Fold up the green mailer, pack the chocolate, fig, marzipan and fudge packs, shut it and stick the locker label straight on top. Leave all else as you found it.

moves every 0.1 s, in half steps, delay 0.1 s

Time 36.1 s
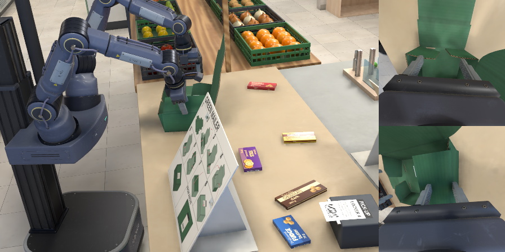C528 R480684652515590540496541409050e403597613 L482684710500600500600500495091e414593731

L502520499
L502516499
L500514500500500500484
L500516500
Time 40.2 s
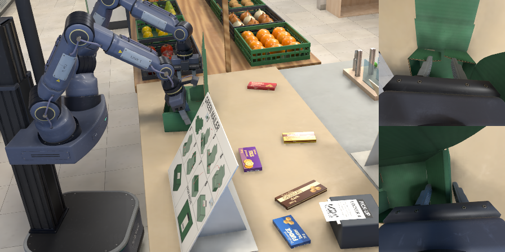C528 R483699651533594511496513401050e405595626 L482689710500600500600500495045e416594730

R509538487476502477468
R504520491484500486500
R497504492
R497498492499502498500
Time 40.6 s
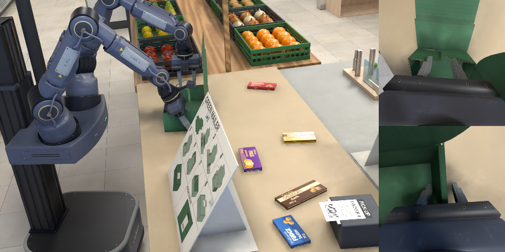C528 R484703649543590501497503400034e406594636 L482689710500600499600500495045e416594730

R497498492499502498500
hold
R500498496496500498490
hold
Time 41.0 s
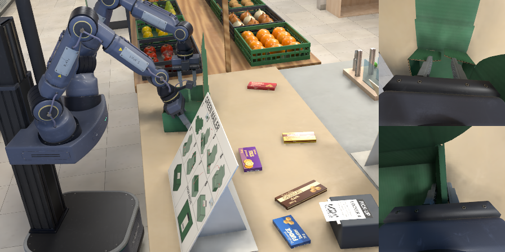C528 R484703648543590501496503400019e406594635 L482689710500600499600500495044e416594730

R500504500
R503512501
R503516501
R503518501499500498490
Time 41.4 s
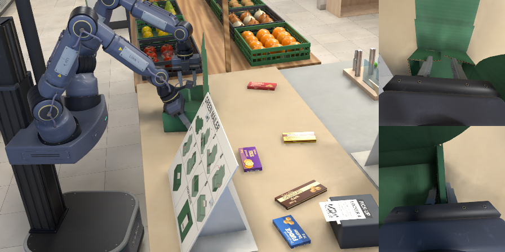C528 R484703648543590501496503400018e406594636 L482689710500600500600500495044e416594730

hold
R502518503500498500493
R503518505500498500494
R502518506502498499495
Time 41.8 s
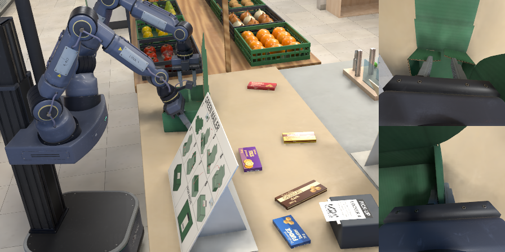C528 R484703647543590500495502400010e406594636 L482689710501600500600499495044e416594730

R503516508502498499495
R503516508502498499495
hold
R503520508502498499506
R505524508
R505530508
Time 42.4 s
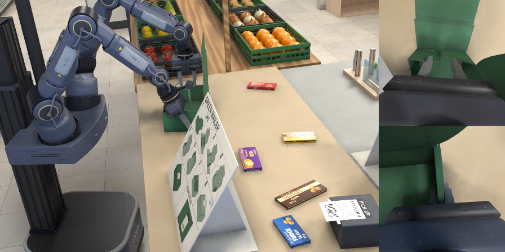C528 R484703647543590499495501400010e406594637 L482689710501600500600499495044e416594730

R505534508
R505536508502498499510
hold
L497510502501500502506
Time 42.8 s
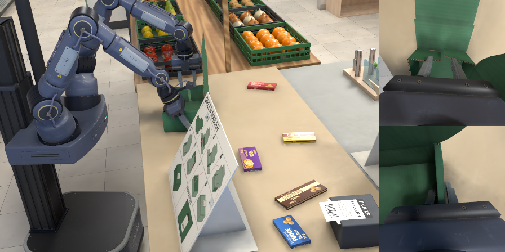C528 R484704648542591501496503400021e407595635 L482689710501600499600499495044e416594730

R508532505 L497498502
R508532505500500496500 L495476508501506502497
R507532503500500496497 L498448515500516500500
R508528502 L504442528500538500497
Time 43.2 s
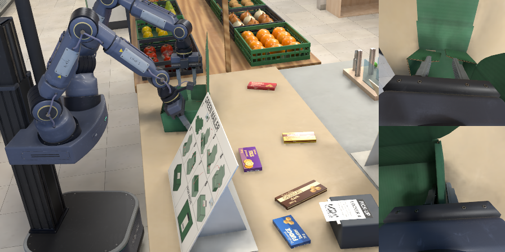C528 R484704648541591502497504400021e407595634 L482684711500600500600500490049e414593732

R506522501497502495500 L504462547500564500497
R506520501 L504486562500582500497
R506520501498502494497 L502494567500590500497
L503498564500590500500
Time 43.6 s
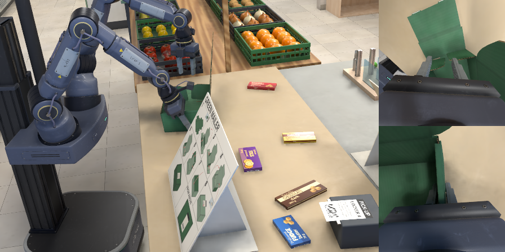C528 R484704648541591502497504400015e406595634 L482678723500600500580500440045e412591742

L503504560500588500497
L504510562501590502497
L503516564502588499500
L503526569500578500497
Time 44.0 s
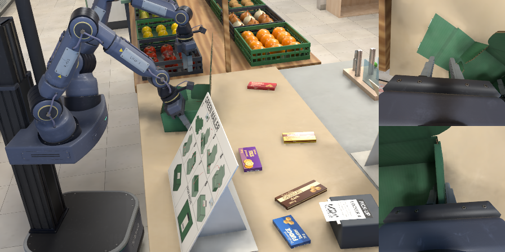C528 R484704648542591502496503400015e406595634 L483680736500600500528500404035e412592751

R506520501497500495497 L501538573500562500500
L504550578500540500497
L504560581500518500500
R504520502500502496500 L501552561500506500497
